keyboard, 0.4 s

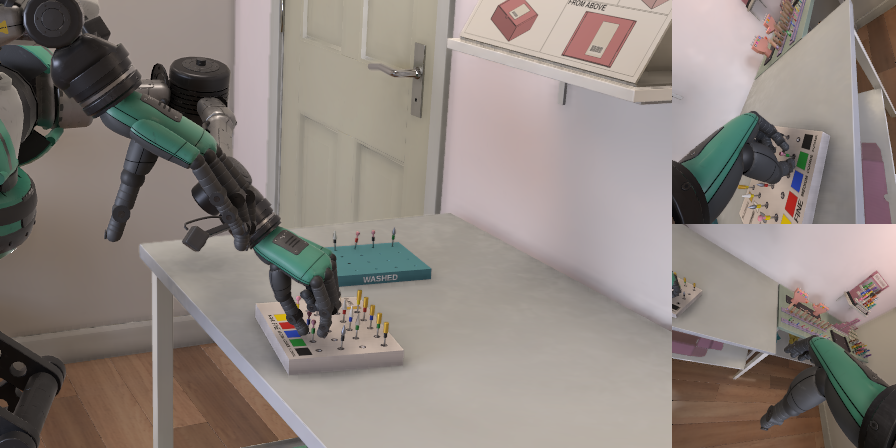R -134 320 996, 0 100 0, 100 0 7, 96, tips 15 -12 123, 21 106 124, 4 106 125, -13 107 122, -28 104 102. L -8 571 1378, 21 97 12, -87 13 48, 5, tips 15 -32 124, 15 -61 125, 7 -44 74, -10 -40 66, -22 -39 59. Camera 614, 1 30 96, 100 -4 0

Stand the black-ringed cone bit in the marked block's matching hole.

L> d1 r31 w12
